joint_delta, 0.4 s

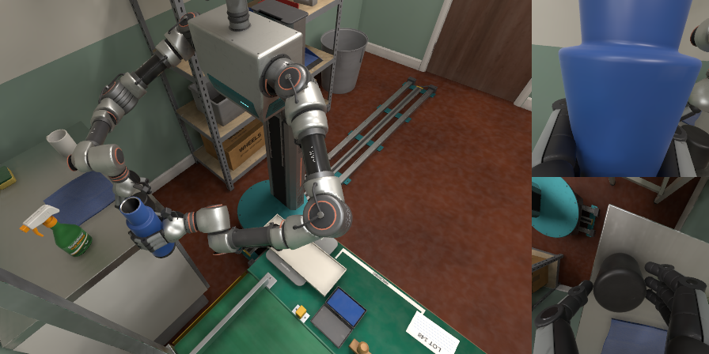R joints 68 12 -70 72 -115 97 -151, 578 -18 50, 0 0 -100, 90 44 0, 75, tips 0 -50 145, 23 43 146, 0 43 146, -23 43 146. L joints 56 56 -90 102 -77 -29 -125, 639 166 152, 84 -55 1, -55 -84 1, 20, tips 0 24 146, 23 -13 139, 0 -14 139, -23 -14 139. Torso joints 739. Base. Camera 589 757 893, -37 -50 -78, -74 67 -8

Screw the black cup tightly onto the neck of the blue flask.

R498501499500499497499493t500501500i500492500m500497500r500492500 L502502499505511504489485t500476493i500514494m500514494r500514494 B500500500
